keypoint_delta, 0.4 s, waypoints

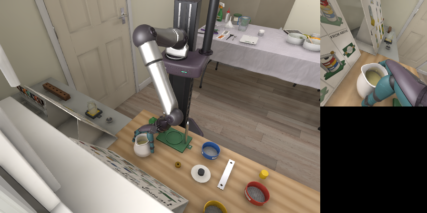R -82 731 551, -20 94 -27, -81 0 58, 96, tips 15 -10 124, 21 104 125, 4 98 125, -12 97 122, -28 97 106. Base. Camera 771, 0 66 75, 100 0 0

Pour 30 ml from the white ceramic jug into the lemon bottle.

R500482499478501516521501485t500540503i499478504m500482499r500496500l500497502
